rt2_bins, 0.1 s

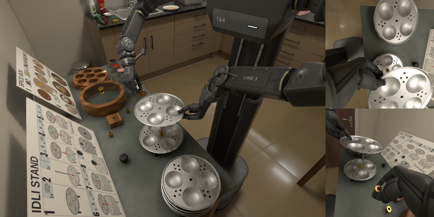R 366 -275 142, -22 35 -91, 84 53 0, 6, tips 13 26 105, 13 52 105, 6 37 56, -8 36 50, -18 34 45. L 372 -15 177, 49 -80 -36, 14 -33 93, 0, tips 13 -34 104, 19 -45 105, 4 -43 104, -8 -32 49, -18 -35 43. Base. Camera 746 297 632, -50 -55 -67, -72 69 -2

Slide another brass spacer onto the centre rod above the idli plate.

0 129 129 131 128 128 125 255 128 128 128 128 128 128 128 128 128 128 128 128 128 128 128 128 128 128 127 128 128 255 128 128 128 128 128 128 128 128 128 128 128 128 128 128 128 128 128 128
